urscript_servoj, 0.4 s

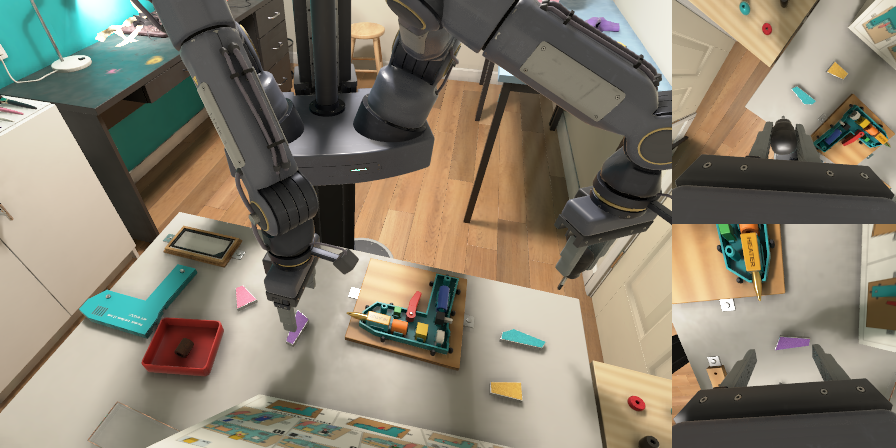R joints -20 55 -7 97 -24 36 147, 473 -70 68, 0 0 -100, 93 -35 0, 80. L joints -27 65 -83 88 55 68 136, 501 353 165, 1 -1 -100, 22 -98 2, 31. Torso joints 557. Base. Camera 850 -16 616, -72 2 -70, 6 100 -2
servoj([-0.3486, 0.9581, -0.1173, 1.6920, -0.4156, 0.6265, 2.5632]) # right
rq_move(70) # right
servoj([-0.4746, 1.1393, -1.4495, 1.5440, 0.9589, 1.1818, 2.3816]) # left
rq_move(183) # left
set_torso([0.557])
set_base([0.000, 0.000, 0.0000])

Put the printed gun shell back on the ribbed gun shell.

servoj([-0.0914, 0.8029, -0.1466, 1.8286, -0.4734, 0.5647, 2.3236]) # right
servoj([-0.4752, 1.1390, -1.4500, 1.5450, 0.9589, 1.1811, 2.3812]) # left
rq_move(255) # left
set_base([0.000, 0.000, -0.0001])
